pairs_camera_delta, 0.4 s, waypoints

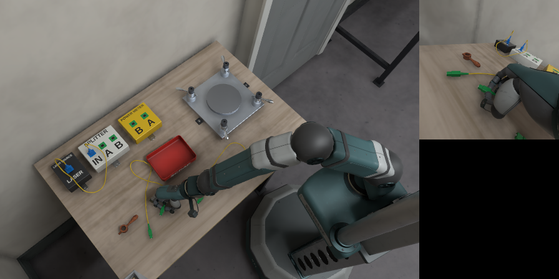R -158 239 1207, -23 69 68, -92 -39 8, 0, tips 18 37 105, 19 58 107, 6 43 72. Base. Camera 1199, 6 -42 -91

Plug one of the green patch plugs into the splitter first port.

position x=+3 y=-16 z=-34 rotation rx=+0.1 ry=-0.1 rz=+0.0 thumb thumb_x=+0 thumb_y=+7 thumb_z=-3 index index_x=+1 index_y=-7 index_z=-3 middle middle_x=+0 middle_y=+0 middle_z=-5 | base forward=+0 left=+0 turn_left=+0.0
